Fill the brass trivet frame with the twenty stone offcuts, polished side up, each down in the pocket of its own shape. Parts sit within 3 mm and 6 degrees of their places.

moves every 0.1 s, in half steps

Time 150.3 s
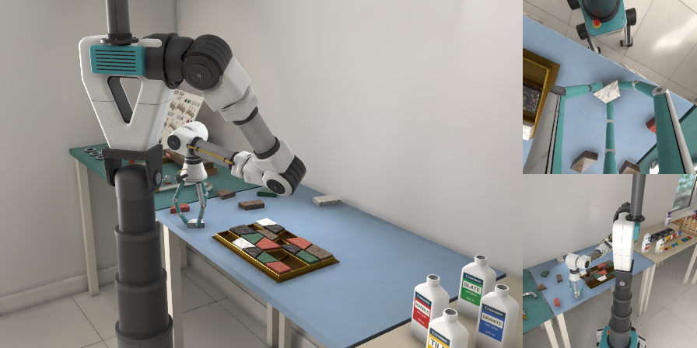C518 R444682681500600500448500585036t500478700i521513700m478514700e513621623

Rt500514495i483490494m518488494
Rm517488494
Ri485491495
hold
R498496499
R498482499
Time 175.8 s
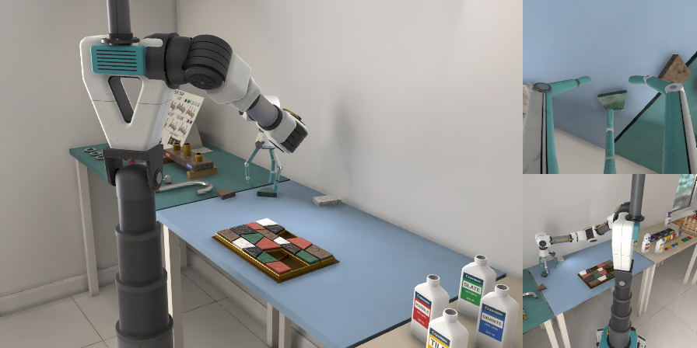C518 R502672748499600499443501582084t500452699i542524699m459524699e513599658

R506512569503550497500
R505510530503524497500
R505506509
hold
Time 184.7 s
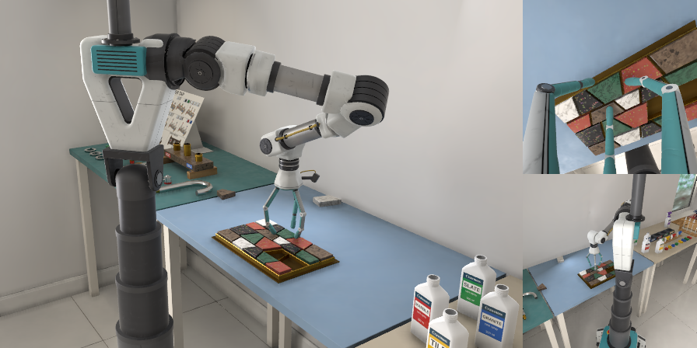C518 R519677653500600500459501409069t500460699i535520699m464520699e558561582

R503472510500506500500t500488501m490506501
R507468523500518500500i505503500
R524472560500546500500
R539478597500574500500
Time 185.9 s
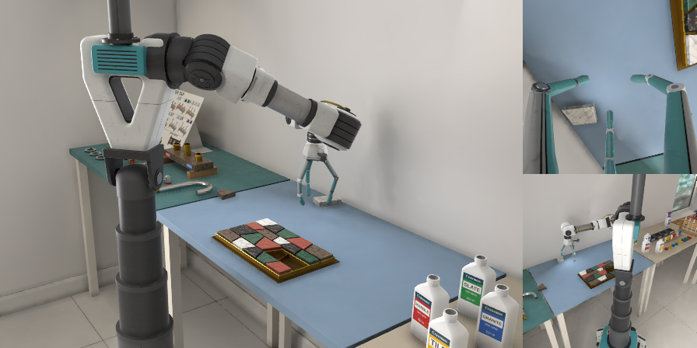C518 R544671712500600500407500536092t500448700i546526699m454526700e547587617

R565506650501588498500
R558510635501552498500
R541512598
R526512561
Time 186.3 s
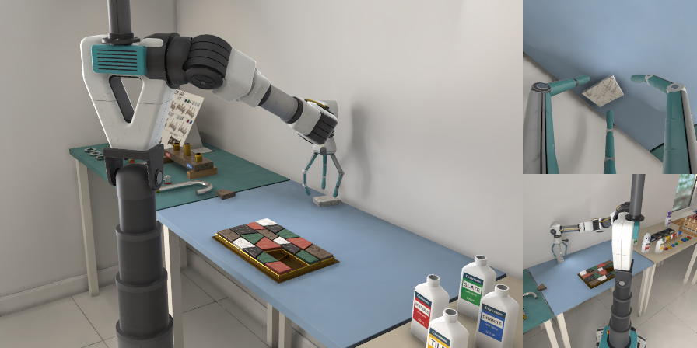C518 R553673733499600499423500564092t500448700i546526699m454526700e535590642

R514510525503500495500
R506506507
hold
hold
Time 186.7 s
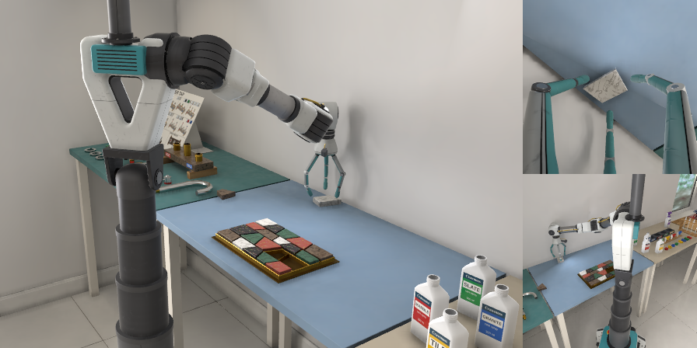C518 R555675735501600500423500564092t500448700i546526699m454526700e532589646

hold
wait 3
R497496497
hold
hold
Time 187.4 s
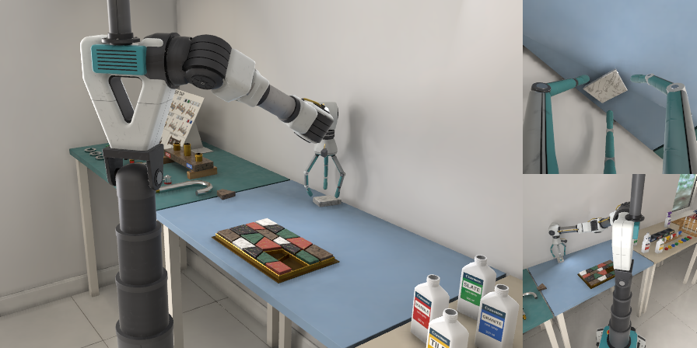C518 R555675735501600500423500564092t500448700i546526699m454526700e532590646

hold
R498504499t500502499i497499500m502499499
R500514500t500504499i495498500m504498499
R500524500500498500500t500505500i496497500m504498500
R500528500t500505500i496497500m504498500
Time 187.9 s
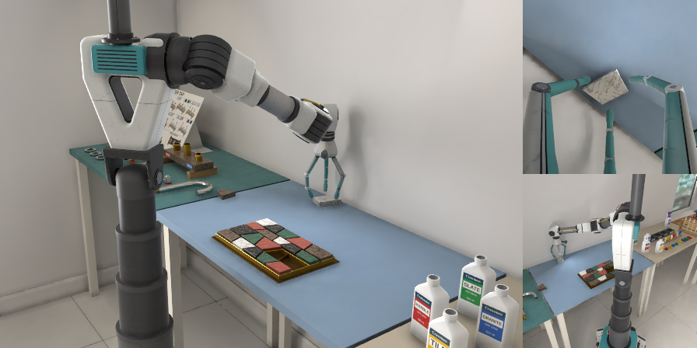C518 R555677736501600500423500563084t500452699i541524699m458524699e532590646

R498524499t500505500i496497500m504497500
R498518499500500500500t500505500i496498500m504498500
R497508497t500505500i496498500m504498500
Rt500505500i496498500m504498500
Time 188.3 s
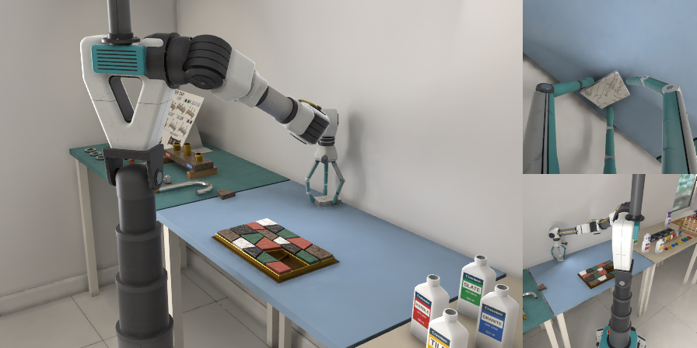C518 R555681736500600500422500563072t500458699i537521699m462522699e530591648

Rt500505500i496498500m504498500
R498496499500500500500t500505500i496498500m504498500
Rt500500501i496498500m504498500
Rt500499500i500499500m504497500
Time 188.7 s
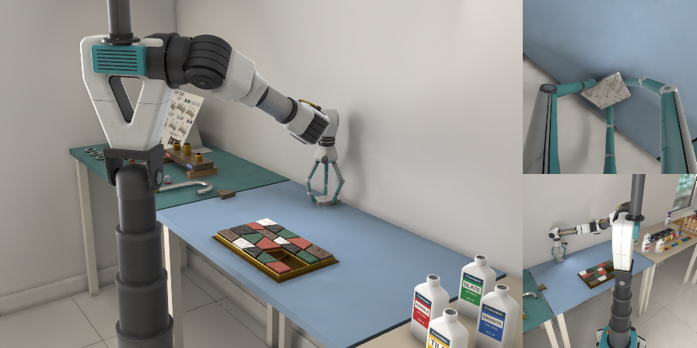C518 R555681736500600500422500563063t500462700i533519699m467520699e530591648

Rt500504499i497498499
Rt500510498i490495498m509495498
Rt500514497i483491496m515491496
Rt500514497i483490496m516490496
hold
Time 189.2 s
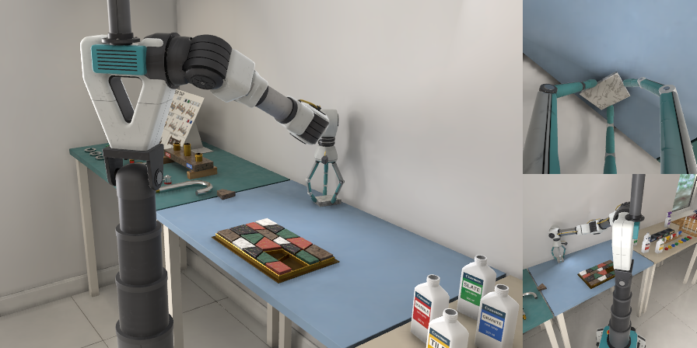C518 R555682736500600500422500563059t500465699i531518699m469519699e530591648

R497494497i485491497m516489496
R497480497
R497462497i485492497
R495442489
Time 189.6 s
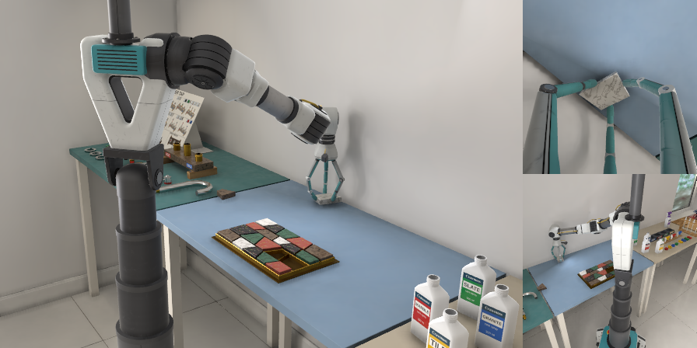C518 R555679736500600500422500563058t500465699i530517699m469519699e531591647

R490434472500498500500
R481442435500486500500e557488423
R472456398500470500500
R463474361498452501500
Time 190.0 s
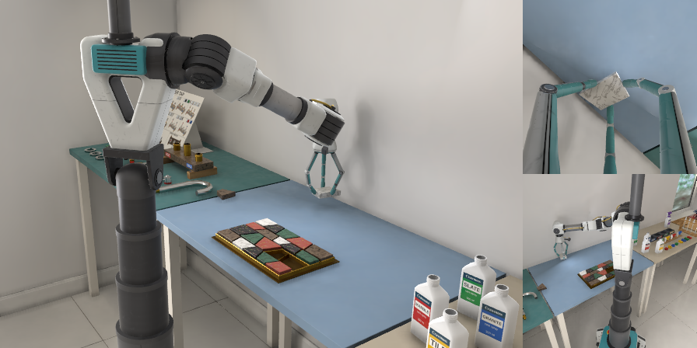C518 R552670725501600501417501555058t500465699i529517699m469519699e539589635

R456484342498438501500
R451492333499430502500
R451496333499428502500
R451496331499428502500
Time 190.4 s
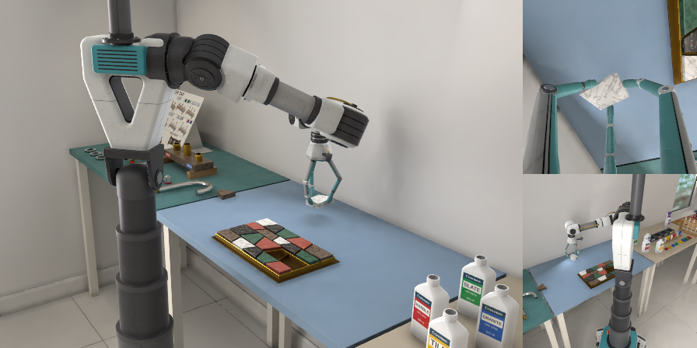C518 R545669697501600501402501519058t500465699i529517699m469519699e551583609

R451498333498428501500t500512498i487493497m516488496
R451496331498428501500
R451496333498428501500
R451496333498428501500
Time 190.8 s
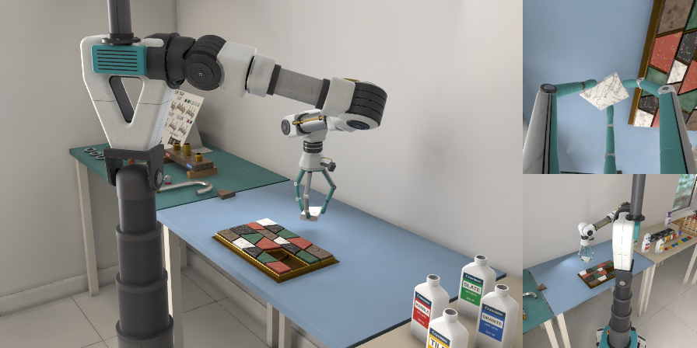C518 R537669669501600501403501477058t500465699i529517699m469519699e557565588

R451498333498428501500
R451498333498428501500
R451496333499428502500
R453498332499430502500m516487496
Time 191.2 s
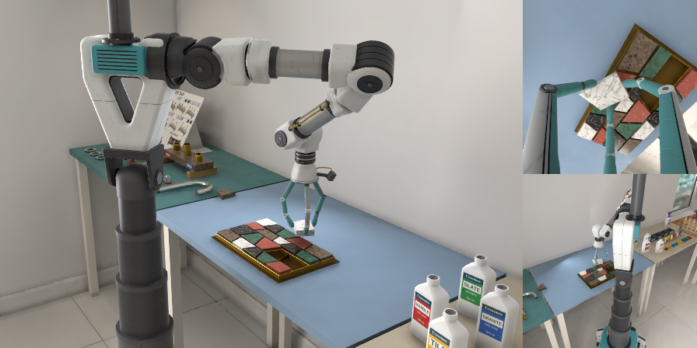C518 R530669641501600501421501438058t500465699i529517699m469519699e559541577

R454502334498430501500e486388481
R454508343498434501500e485418486
R457512359498440501500
R467514395499454502500
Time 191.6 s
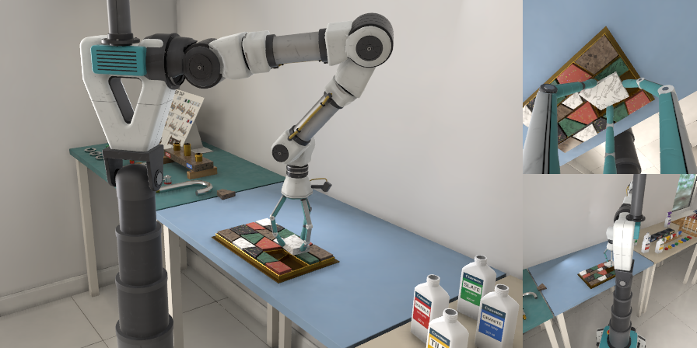C518 R523671615501600500450501414058t500465699i529517699m468519699e557526574

R478514433499470502500
R491512469
R494508487
R497504497
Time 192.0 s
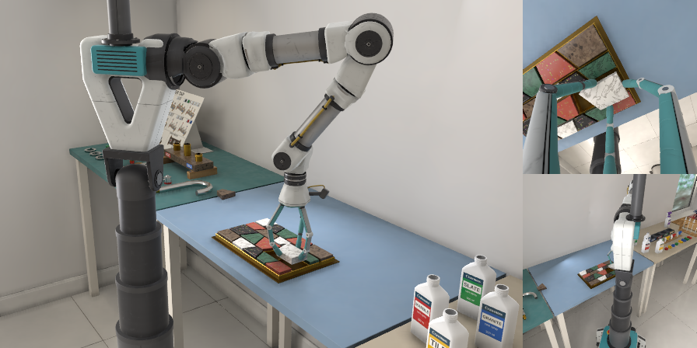C518 R521674609500600500458500409058t500465699i529517699m468518699e556525574

hold
hold
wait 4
R497498503
hold
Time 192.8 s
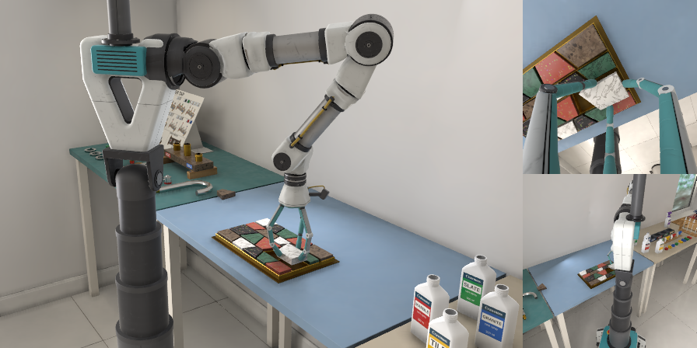C518 R521674609500600500458500409058t500465699i529517699m468518699e556525574

hold
Rt499512498i488494497m516487495
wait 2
R499498498
R501502496502498499500
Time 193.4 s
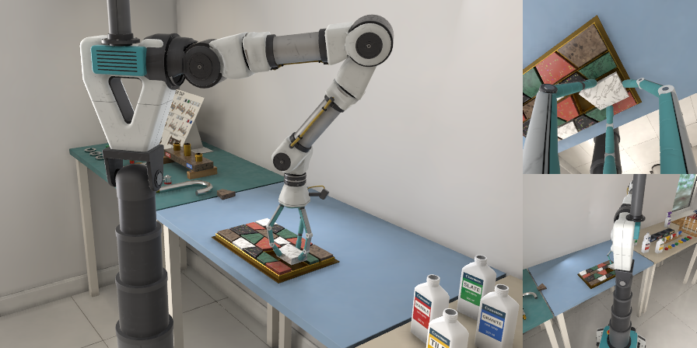C518 R521674609500600500458500409058t500464699i529517699m468518699e557526574

R502504493
R502506493
R499506496
R498508499
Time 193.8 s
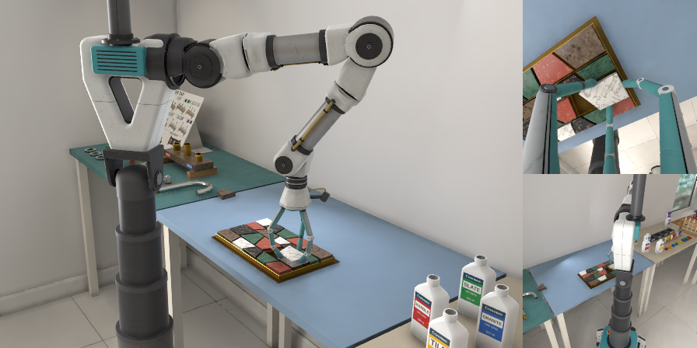C518 R522675608500600500459500409058t500464699i529517699m468518699e557526574

R498508501
R498508501t499512498i489493497
R498506501
hold
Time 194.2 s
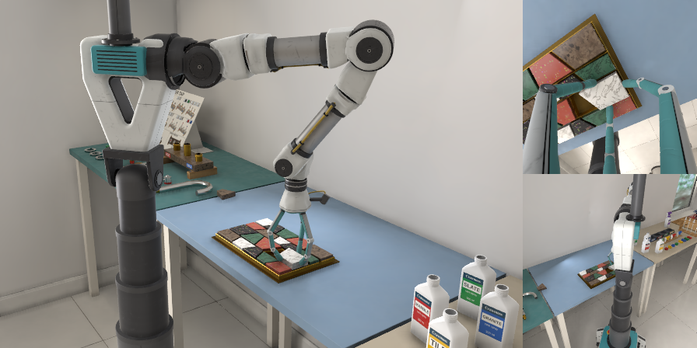C518 R521677608500600500459500409058t500464699i529517699m468518699e557528574

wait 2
R498498499t499512498i490495498m515488496
R498500499t500505499i496498499m507495498
Rt500499500i501500500m499500500
Rt500499500i501500500m499500500
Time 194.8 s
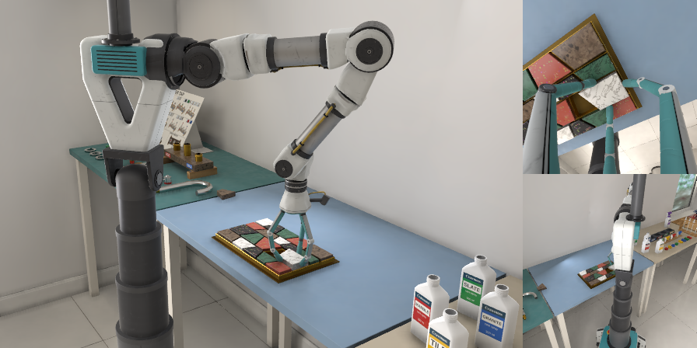C518 R522678608500600500459500409060t500462699i530517699m468519699e557529574

Rt500499500i501501500m498501500
R498492501t500498500i502501500m498501500
R498476501t500496500i503502500m496502500
R498458501t500491500i510506500m492505500
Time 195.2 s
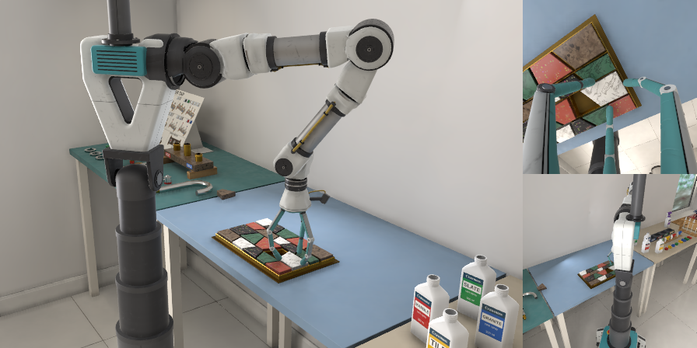C518 R521677608500600501459500409065t500460699i532518699m465520699e557528574

R498450499t500490501i511506501m492505501
R496452499m494504501
R498456501t500497500
R502458499499500498500i501501500e493440540
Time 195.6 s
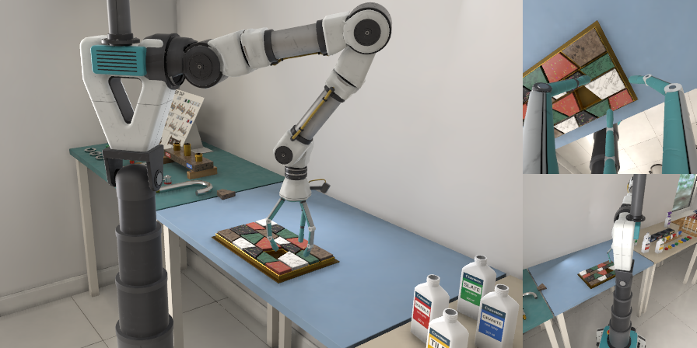C518 R521668608500600501459501409086t500450700i542524700m457525700e555519574

R500458500e494430581
R498456499e492420609
R492456502e487426604
R494468500499500502500e487448568
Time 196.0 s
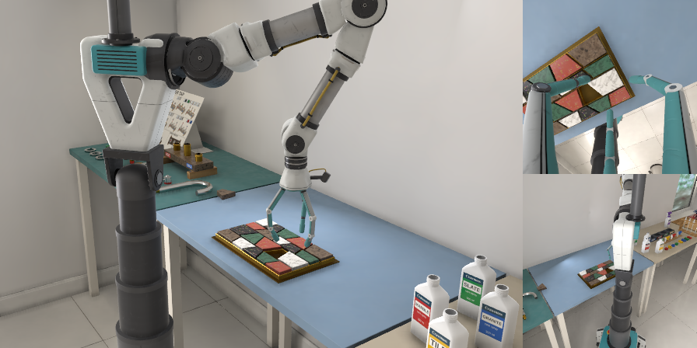C518 R522661608501600500459501409086t500450699i543525700m457525700e554507589

Re491474534
hold
hold
R498498501
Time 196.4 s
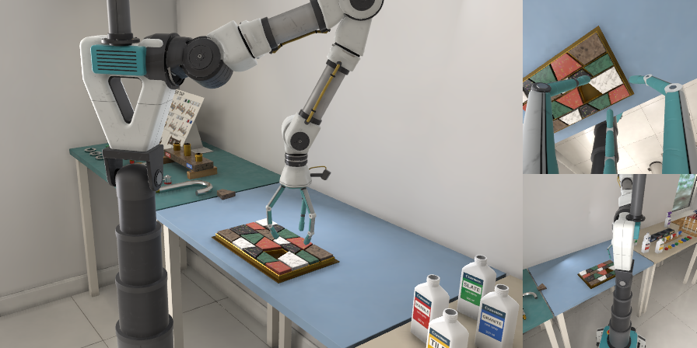C518 R522660608500600500458500409086t500450699i543525700m457525700e553504594

hold
R497500503502498501500
R495502510505498503500
R491508519508498506500
R484512530511498509500
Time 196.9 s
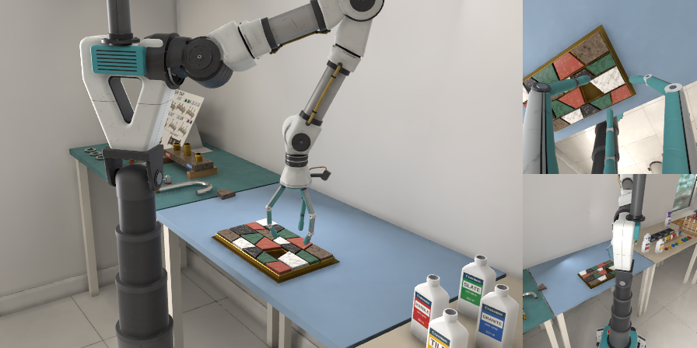C518 R521660609499600501459501409086t500450699i543525700m457525700e553504592

R479516544516496512500
R475518555520496517500
R469522565525494520500
R464522577528490523500
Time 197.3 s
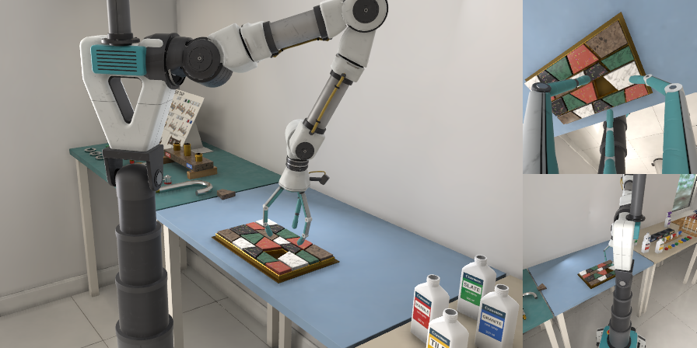C518 R517664619490599512461507408086t500450699i543525700m457525700e555510587

R456522586530486525500
R450520594531484528500
R442520602534480530500
R433516607534476532500
